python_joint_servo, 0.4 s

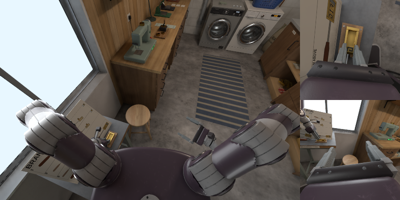R joints 56 47 41 113 -110 -78 138, 300 -177 237, 54 84 -7, 79 -48 38, 94. L joints 60 45 51 110 -40 -40 139, 245 322 42, 42 -10 -90, -26 -97 -1, 23. Torso joints 818. Base. Camera 14 4 884, 58 3 -81, 6 -100 0
right.servo_j([0.970, 0.826, 0.716, 1.965, -1.924, -1.365, 2.411])
right.gripper.move(0.094)
left.servo_j([1.040, 0.785, 0.886, 1.916, -0.692, -0.704, 2.431])
left.gripper.move(0.023)
torso.move(0.818)
base.move(0.000, 0.000, 0.000)

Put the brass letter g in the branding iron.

right.servo_j([0.970, 0.825, 0.715, 1.966, -1.924, -1.365, 2.411])
left.servo_j([1.037, 0.784, 0.885, 1.917, -0.687, -0.699, 2.430])
left.gripper.move(0.001)
